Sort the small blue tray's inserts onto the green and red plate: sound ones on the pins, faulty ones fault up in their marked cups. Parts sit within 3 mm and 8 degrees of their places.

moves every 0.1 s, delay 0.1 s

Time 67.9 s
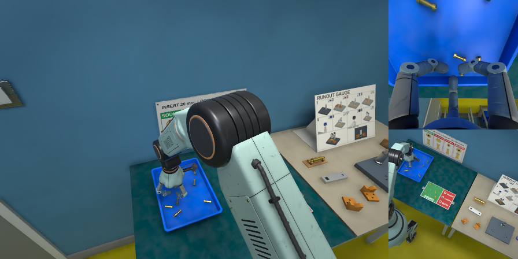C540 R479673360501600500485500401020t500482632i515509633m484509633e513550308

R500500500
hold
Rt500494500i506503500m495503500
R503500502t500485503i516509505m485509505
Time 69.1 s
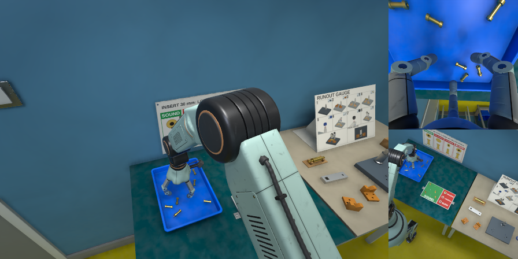C540 R488672364500600501487501401071t500458646i539522647m462522647e517549309

R517497507
R515498506
R513498505500499500500
R510499504
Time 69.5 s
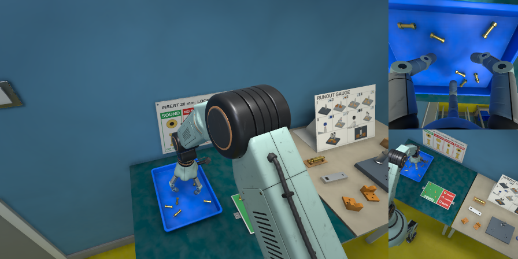C540 R495671367500600501487501401072t500457647i539522647m462522646e521548310

R508500504
R505500503
hold
hold
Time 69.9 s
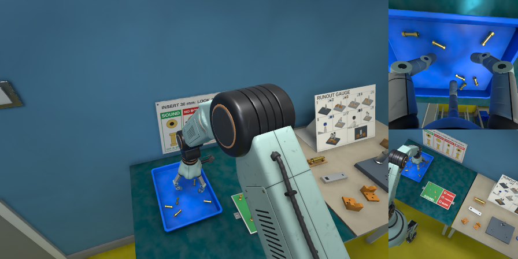C540 R497671368500600501487501401072t500456647i539522647m462522646e523548310

hold
R497500498t500506493i489494486m510494486
R494501497t500511489
R491501496t500511487i491495487m509495488
R489501495500499499500t500510492i492495495m509495496
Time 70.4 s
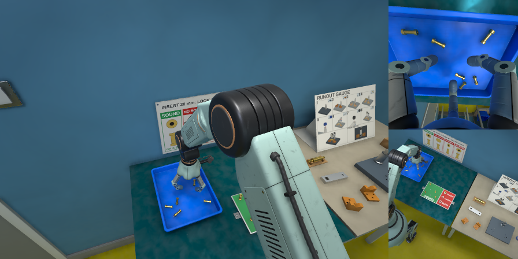C540 R496671368500600501487501401054t500463641i529517637m471517637e522548310

R488501494i491495499m509495499
R486502493499499500500i490494500m510494500
R485503493t500503499i496497500m504497500
R483503492500499500500t500505500i496497500m504498500
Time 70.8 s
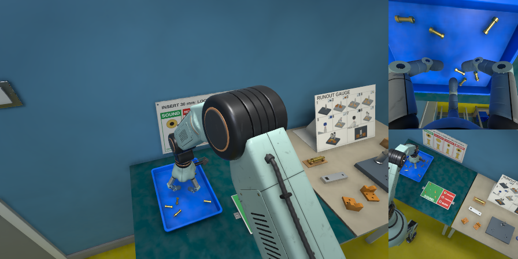C540 R491672365501600500489500401033t500472633i520512633m480511633e519548309

R483502492t500507500
R483502492500499500500t500505500m502499500
R485502493t500504500
R487502494500499500500t500501499i497499499m502499499
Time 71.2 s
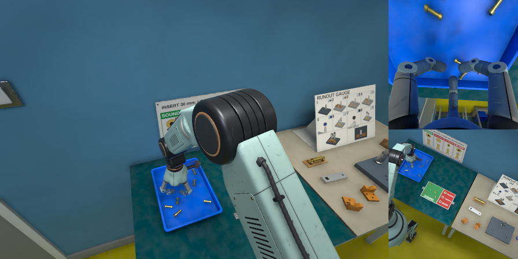C540 R484673362501600500490500401023t500479633i516509633m484509633e515549308

R489501495t500504497i493496496m507496496
R491501496500499501500t500501499i498499499m502499499
Rt500501501i502501501m498501501
Rm496502502
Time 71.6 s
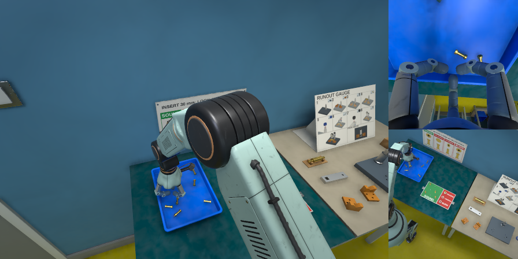C540 R478673360501600500491500400014t500482631i512507631m488507630e513550307

R500500500
hold
R500501500
R503505500498499500500
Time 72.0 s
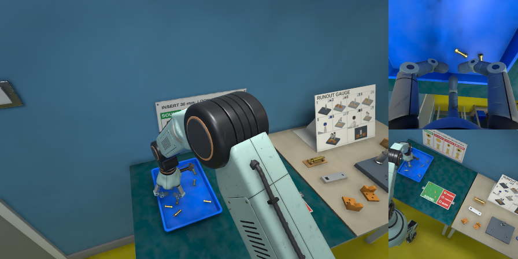C540 R478674359500600500492500400020t500482633i516509633m484509632e513550307

R506510500495499500500
R507513500494498500500
R507513500495498500500
R507513500495498500500
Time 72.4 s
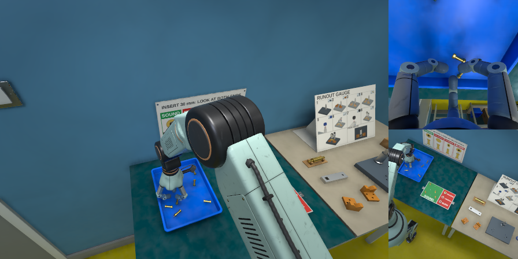C540 R481679359500600493494493400020t500482633i516509633m484509632e513554311

R507513500495498501500
R506513500
R505513500499500500500t500506500i496498500m504498500
R503512500
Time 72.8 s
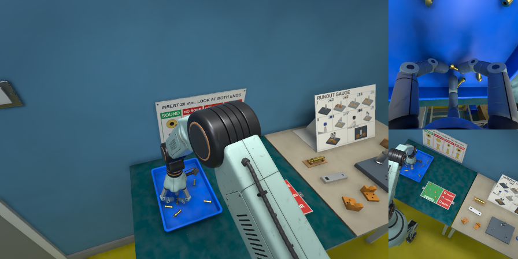C540 R483684359500599488496488401020t500482633i516509633m484509632e513558314

R501509500i495498500m504498500
R500507499t500503501i495497500m504498500
R500506498m504498500
R500506498i501500501
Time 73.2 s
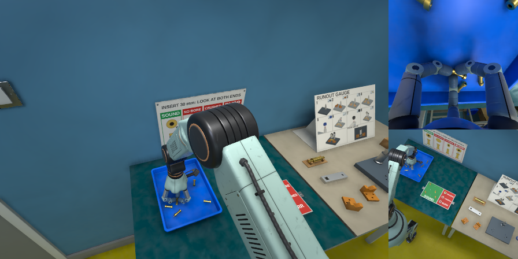C540 R484686360500599488496488401007t500490630i510506632m489506632e513560315

Rt500498501i498499499m502499499
Rt500501499i495497496m505497496
Rt500503498i492495494m507496494
Rt500503499i492496495m507496495
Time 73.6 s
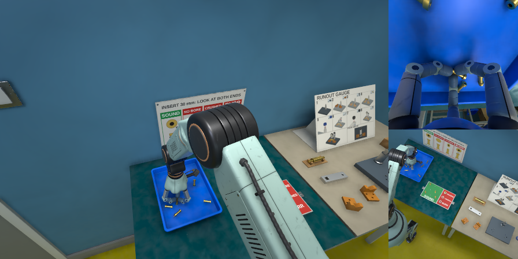C540 R484686359500599488496488401006t500490629i510506631m490506631e513560315

R500501499t500502500i493496496m506497497
R500496498
R501489499
R503480500t500502499i495498497m504498498
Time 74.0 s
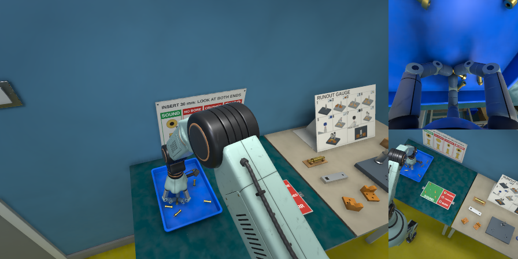C540 R484685359500599488496488401005t500490630i509505631m491505631e513559315

R508473499
R514467499499501499500
R524464499497508496500
R532466499494517492500t500501500i498499499m502500499
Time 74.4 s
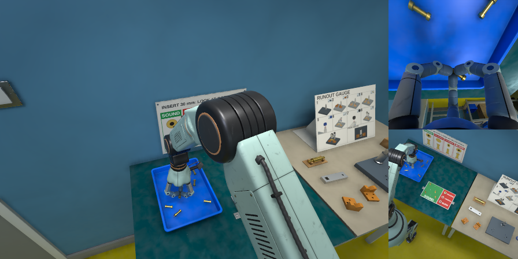C540 R489672358501599487494487401005t500490630i509505631m490505631e517551311

R539469499492524488500i497498498m503499498
R542476500492527486500t500501499
R542481500493528484500t500502499i496497497m504498497
R543485499493528482500t500502498i495497496
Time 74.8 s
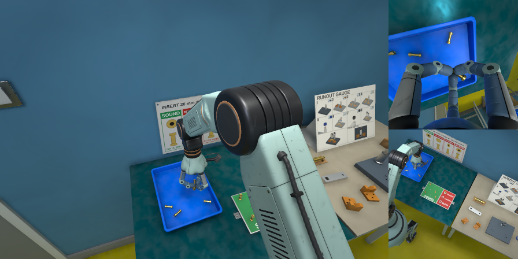C540 R506660358511596475456482412005t500490630i509505632m490505632e524546309

R542489499494527481500t500503498i494497496m505497496
R542492499494527480500i494496495m506497496
R542493499495527479500t500504498
R542495500497526478500
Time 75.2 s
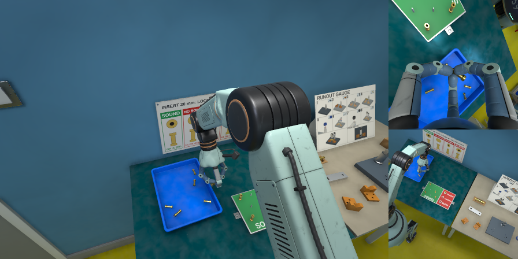C540 R525654357523589460421493439005t500490630i509505631m490505631e529547313

R542498499498525476500
R541499499498523476500
R541501499499522475500
R541502499500521474500
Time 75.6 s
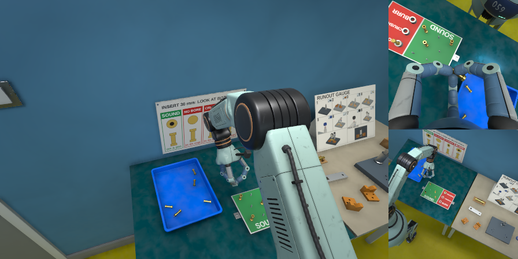C540 R544653356534577447407522472005t500490630i509505632m490505631e534553318

R541504499501520474500
R541505499502520473500
R540507499503518472500
R540509499503517471500
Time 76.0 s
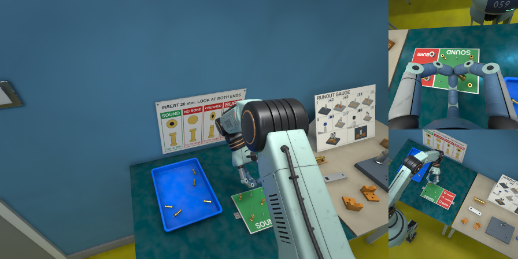C540 R564655355545561435422562505005t500490630i509505631m490505631e541564326

R540512499503516471500
R540515499504514471500
R539519499505512470500
R537523499505511472500
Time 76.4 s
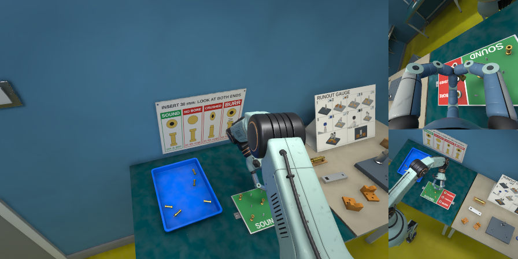C540 R580659354551546427454586522005t500490631i509505631m490505631e546574331

R528525499503507481500
R521526499502503489500
R512522499
R506518499
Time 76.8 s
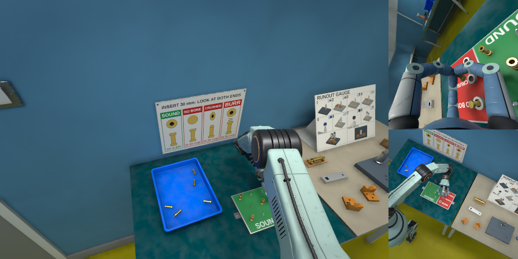C540 R592670353554536424479593529005t500490631i509505631m490505631e552589336

R502510500500500500500
R500503500
hold
hold
R500496500
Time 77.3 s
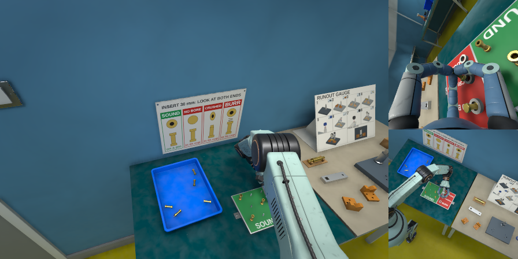C540 R593674353554536424480593529005t500490631i509505631m490505631e553593336

R501492501501499501500
R505490502507499506500
R511489503514499512500
R514491503519499516500
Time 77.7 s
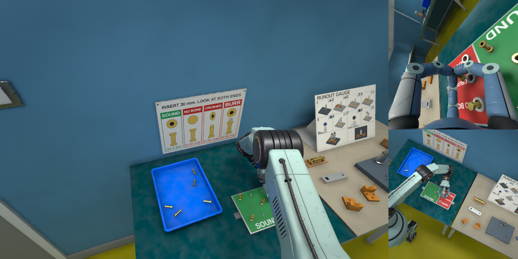C540 R594671354554541426476591533005t500490631i509505631m490505631e554587335

R515495504522499518500
R515499504524498519500t500504497
R515503504524498519500
R515507504524498518500
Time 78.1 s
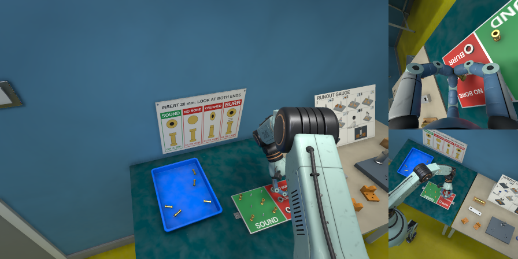C540 R600670356541573445454568557005t500490630i509505631m490505631e560565327

R515511504523497517500
R513513503519497515500
R511514503515498512500
R508513503511499508500
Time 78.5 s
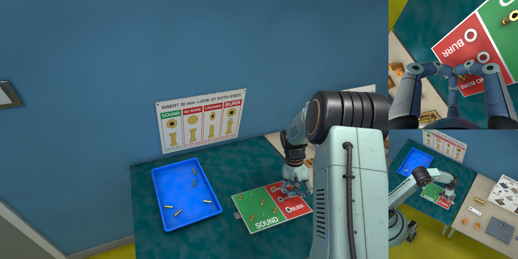C540 R606676358519595477437530572005t500490630i509505631m491505631e571553317

R506511502507499504500
R503509500503500502500
R500508500501500501500
R500507500
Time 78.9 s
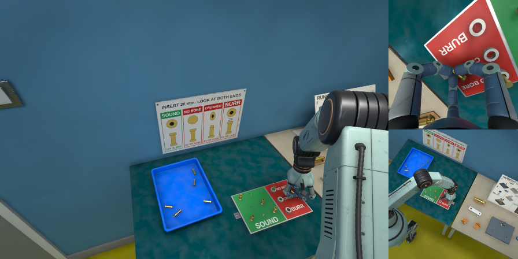C540 R608680359513598485435520574005t500490630i509505631m491505631e573553317

R500505500
R500502500
R500501500
hold
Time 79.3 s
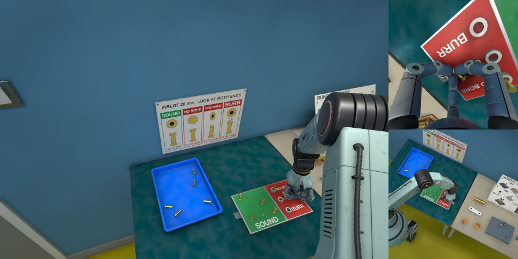C540 R608682359513598485435520573005t500490630i509505631m491505631e574555318

hold
Rt500503497i496497497m504498497
Rt500501499i499499499m501499499
Rt500499500i501501500m499501500
Rt500497500i503502500m497502500
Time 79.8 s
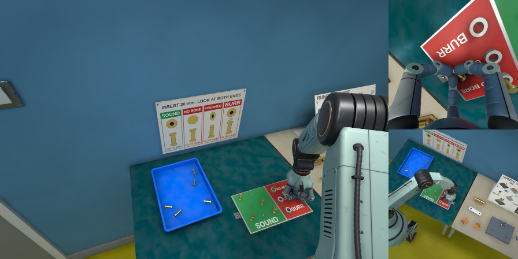C540 R608682359513598485435520573005t500490630i509505632m490505632e574555318

Rt500494500i505503500m495503500
Rt500495500
Rt500497501
Rt500498502i502501501m498501501
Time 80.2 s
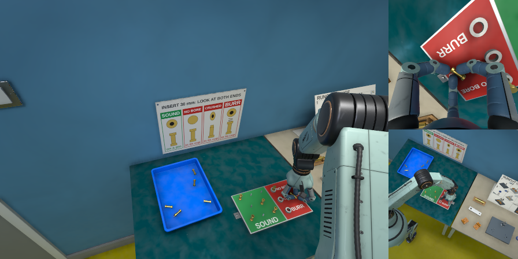C540 R608682359513598485435520573016t500484631i514508632m486508632e574555318

Rt500498502m499501501
Ri501501501
hold
hold
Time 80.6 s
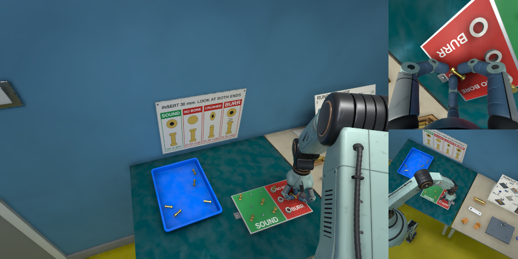C540 R608682359513598485435520573019t500483632i515508632m485508632e574555318

R500494500
R500487501501500500500
R504483504505500504500
R508481507508500508500
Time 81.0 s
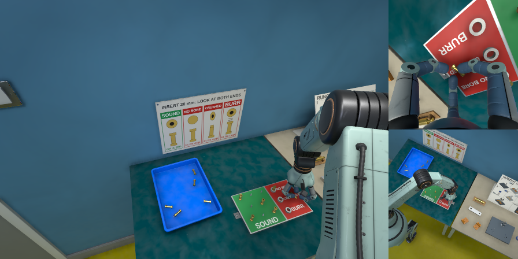C540 R608679360513598487435518574019t500483632i515509633m485509632e573553317

R509481509509500509500
R508484508509500508500
R505491505506500505500
hold
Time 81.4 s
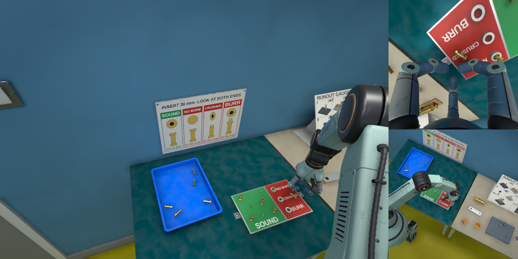C540 R611671363501600500434501575019t500482632i515509633m485509632e577548311

hold
hold
R498506498502500501500
R496511495503501503500
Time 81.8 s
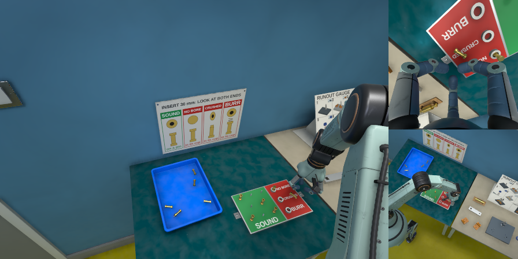C540 R611672363500600501434499575019t500482632i515509633m485509632e578547311

R496513494504501504500
R496513495504501503500
R496513495504501503500
R496513495504500503500
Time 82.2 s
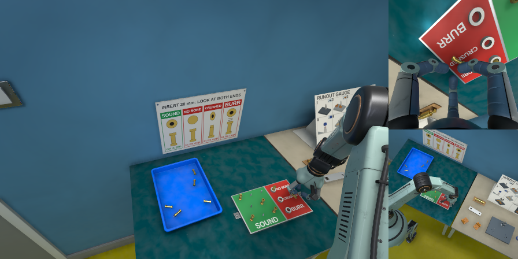C540 R609677361495600506435492575019t500482632i515509633m485509632e579548311

R496513496502500502500
R497512497t500505500i496498500m504498500
R498511498
R499510499t500505500i496497500m504498500
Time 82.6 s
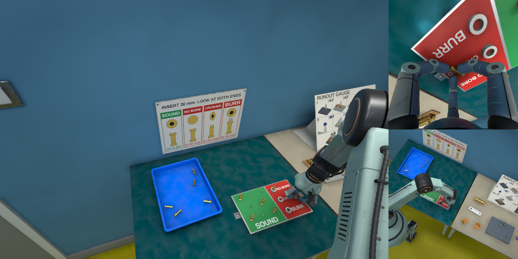C540 R608683360493599509435489575013t500487632i513508633m487507633e581551312

Rt500503501i496497500m504498500
R499505500t500502502i496498500m504498500
Rt500497502i500500501m501499501
Rt500499500i498499498m502499498
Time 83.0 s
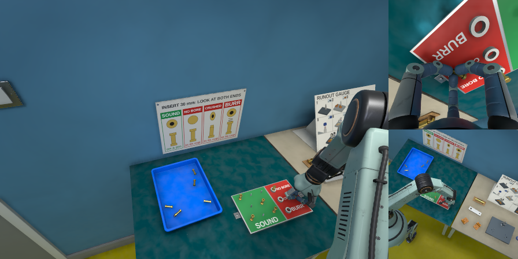C540 R608683360493599509435489575006t500490631i510506632m490506632e581551313

Rt500501499i495497496m505497496
Rt500504498i492496494m508496494
Rt500503499i493496496m506496496
R500500501t500501501i496498498m504498498
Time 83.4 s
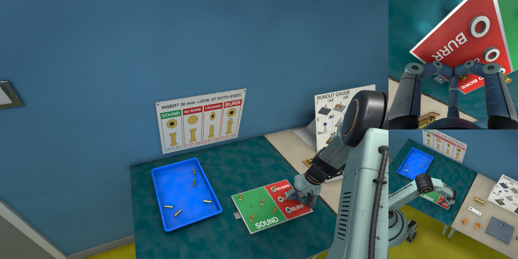C540 R608684360493599509435489575005t500490629i509505631m490506631e581551313

R499495501
R496488500496501497500
R493482498490501493500t500501500i498499499m503499499
R489481497483501488500t500501499
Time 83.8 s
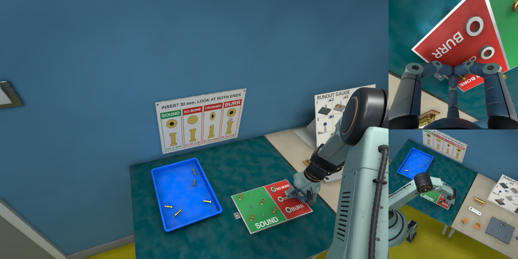C540 R606680359496600505436494576006t500489631i509505631m490505631e579550312

R487483497477501484500
R487487498474501481500
R488491498473502479500m502498498
R487495498473502478500
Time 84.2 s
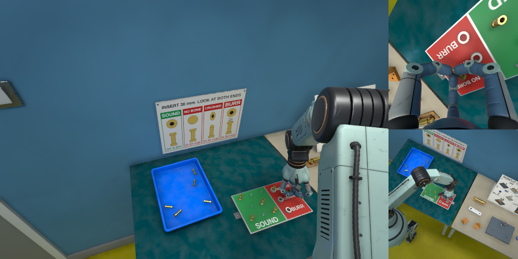C540 R602673357519594472440534573006t500489631i510505632m490505632e569551317

R487498498472501477500
R487502498472501477500t500502499i497499498m503498498
R486505497473501478500t500503498i495498497m505498497
R486507496474501479500i494497497m506497497
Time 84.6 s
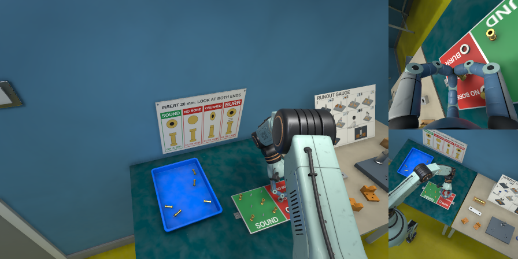C540 R596672355547560435463580548005t500490630i510505631m490505632e557576332

R487509495477501481500t500504498i494497496m506497496
R491507497486500488500i493496496m507496496
R497502499495500496500t500505497i493496495m508496495
R500500499
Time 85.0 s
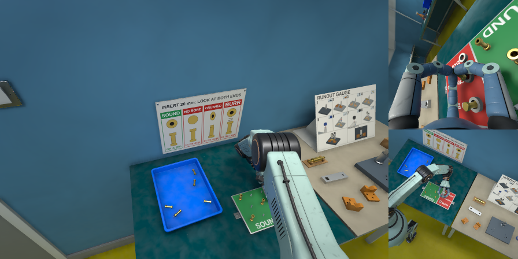C540 R593674354555536425479593530005t500490631i509505632m490505632e553592336

hold
hold
hold
R500501499499500499500
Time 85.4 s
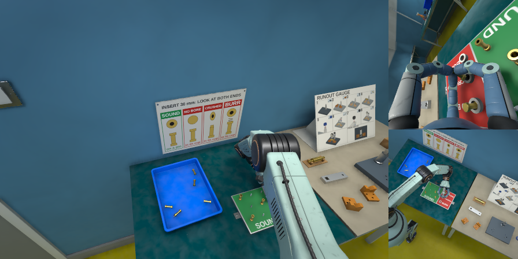C540 R593674353555536424479593529005t500490631i509505632m490505632e553593336

R501501498498500499500
R501502499
hold
R500502500
